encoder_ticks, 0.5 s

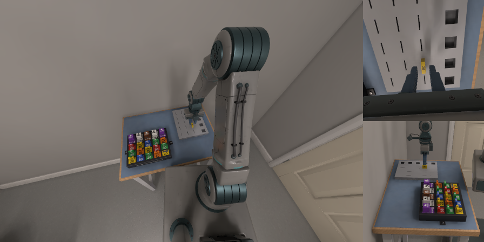R joints -2 27 6 126 -6 27 2, 454 52 61, 0 0 -100, 18 -98 0, 23. Torso joints 508. Camera -4 147 710, 59 -3 -81, -5 -100 0
2023,2358,2117,3483,1981,2355,2074,23,508

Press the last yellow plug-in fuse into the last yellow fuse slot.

2016,2390,2109,3487,1974,2318,2078,23,508
